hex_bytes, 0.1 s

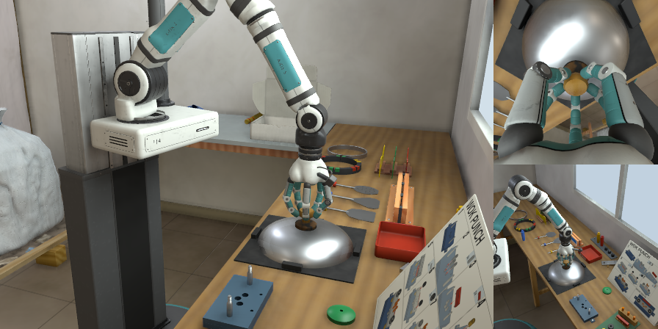R 163 483 1105, 0 100 0, -87 0 49, 37, tips 0 -26 146, 25 -8 146, 16 22 146, -16 22 146, -25 -9 146. Base. Camera 578, 0 31 95, 100 -1 0

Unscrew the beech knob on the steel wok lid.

8047FE7EF80080180FC4F800800800800800800800800800800800800800800800800800800
